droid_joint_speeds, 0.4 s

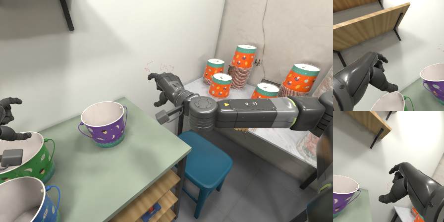R joints 94 63 -97 126 -6 -53 103, 552 -191 285, 77 21 -60, 62 1 79, 54, tips 16 0 124, 15 94 125, 6 43 74, -10 40 66, -21 39 59. L joints 53 56 -49 127 1 -54 75, 550 190 283, 77 -20 -61, -62 -1 -79, 55, tips 15 1 124, 15 -94 125, 6 -44 74, -10 -40 66, -22 -39 59. Torso joints 303. Base. Camera 89 -35 568, 73 -33 -61, -40 -92 1

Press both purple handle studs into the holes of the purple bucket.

[-0.01, 0.00, 0.00, -0.01, -0.02, 0.01, 0.01, 0.44, 0.000, 0.000, 0.000, 0.000, 0.000, 0.000, 0.000, 0.000, 0.000, 0.000, 0.000, 0.000, 0.000, 0.000, 0.000, 0.00, 0.00, 0.00, 0.00, 0.00, 0.00, 0.00, 0.43, 0.000, 0.000, 0.000, 0.000, 0.000, 0.000, 0.000, 0.000, 0.000, 0.000, 0.000, 0.000, 0.000, 0.000, 0.000, 0.000, 0.000, 0.000, 0.000]
